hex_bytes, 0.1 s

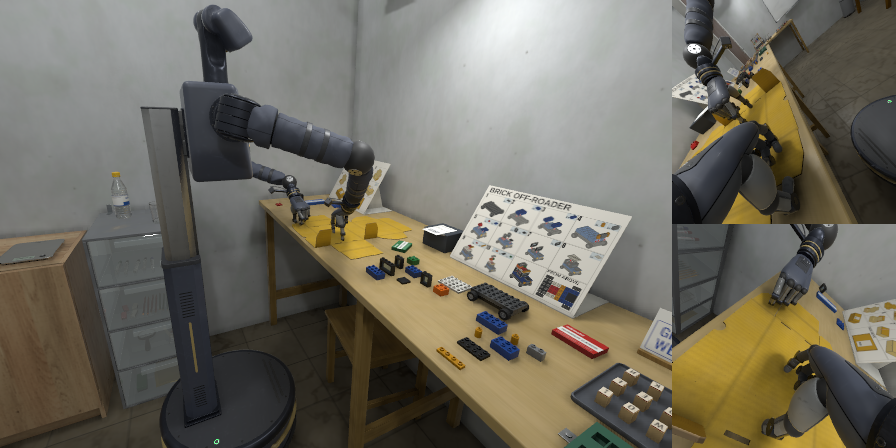R 22 460 1243, 0 100 1, -42 -1 91, 52, tips 16 -1 124, 15 88 125, 6 44 68, -10 42 61, -21 40 55. L -160 476 1383, 8 99 -10, -53 13 84, 24, tips 16 -19 107, 17 -72 107, 6 -43 74, -10 -40 66, -21 -39 60. Base. Camera 477, 1 32 95, 100 -3 0

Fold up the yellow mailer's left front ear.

8008008008008008009D48008008007FF80C8058008008008008008008008008008067CE7988A280A7FDC6B800800800800800800800800800800800800800800800800800800
